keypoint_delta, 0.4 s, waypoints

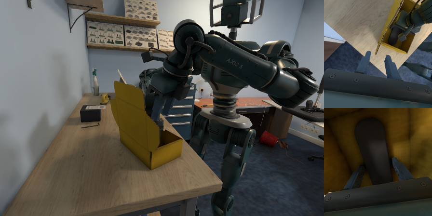R -34 370 625, 1 100 -1, -77 0 -64, 70. L 5 145 423, -22 92 31, 65 -9 75, 36. Base. Camera 1267, 2 29 96, 100 -5 0

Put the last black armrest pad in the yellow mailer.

R497406510507501509492500489 L500500500
